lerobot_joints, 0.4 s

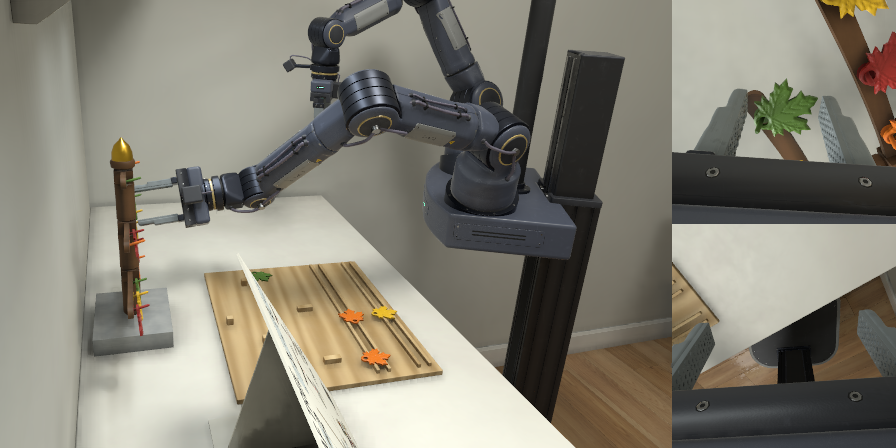R joints -30 37 4 89 -21 67 44, 446 3 286, 0 0 -100, 0 -100 0, 110. L joints 35 64 28 81 4 -55 18, 730 408 193, 90 41 -13, -30 36 -88, 54. Torso joints 574. Base. Camera 252 1440 591, 9 -93 -36, -99 -12 6
{"right_j1.pos": -30.1, "right_j2.pos": 37.3, "right_j3.pos": 4.2, "right_j4.pos": 88.9, "right_j5.pos": -21.0, "right_j6.pos": 66.9, "right_j7.pos": 44.2, "right_grip.pos": 100, "left_j1.pos": 34.9, "left_j2.pos": 64.0, "left_j3.pos": 28.2, "left_j4.pos": 80.8, "left_j5.pos": 3.6, "left_j6.pos": -54.6, "left_j7.pos": 17.5, "left_grip.pos": 49, "t1.pos": 574.1, "forward.pos": 0.0, "left.pos": 0.0, "turn_left.pos": 0.0}

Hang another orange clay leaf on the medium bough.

{"right_j1.pos": -30.1, "right_j2.pos": 37.2, "right_j3.pos": 4.2, "right_j4.pos": 88.9, "right_j5.pos": -21.0, "right_j6.pos": 66.9, "right_j7.pos": 44.2, "right_grip.pos": 100, "left_j1.pos": 35.3, "left_j2.pos": 63.1, "left_j3.pos": 28.2, "left_j4.pos": 83.6, "left_j5.pos": 3.6, "left_j6.pos": -56.3, "left_j7.pos": 17.8, "left_grip.pos": 49, "t1.pos": 574.1, "forward.pos": 0.0, "left.pos": 0.0, "turn_left.pos": 0.0}
